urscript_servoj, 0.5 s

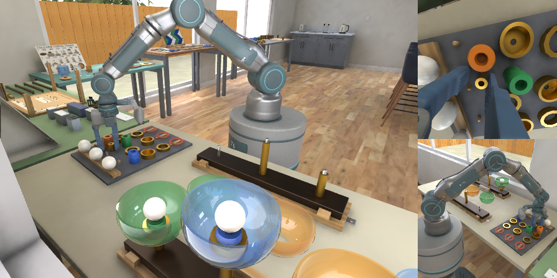R joints 11 49 84 0 47 -94, 656 -122 29, 0 0 -100, -99 13 0, 36. Torso joints 119. Base. Camera 737 805 484, -43 -79 -44, -88 47 1
servoj([0.1937, 0.8481, 1.4662, 0.0011, 0.8202, -1.6365])
rq_move(153)
set_torso([0.119])
set_base([0.000, 0.000, 0.0000])

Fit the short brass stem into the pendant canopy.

servoj([0.1931, 0.8484, 1.4632, 0.0018, 0.8232, -1.6360])
rq_move(226)
set_base([0.000, 0.000, -0.0001])
